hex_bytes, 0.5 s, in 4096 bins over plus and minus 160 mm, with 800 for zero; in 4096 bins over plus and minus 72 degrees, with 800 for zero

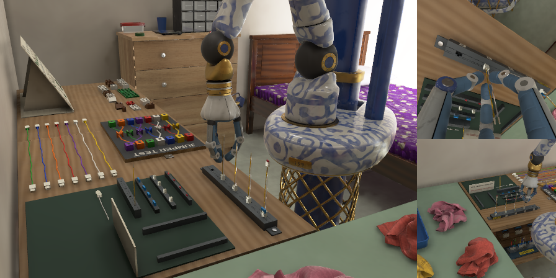R 36 356 825, 6 99 -10, 42 -12 -90, 10, tips 0 -13 146, 11 7 146, -12 7 146. Camera 430, 0 36 93, 100 -1 0

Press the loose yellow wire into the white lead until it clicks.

7FD80C87883C7FA7F9E3C8007DF7FF81680B8067F580C800
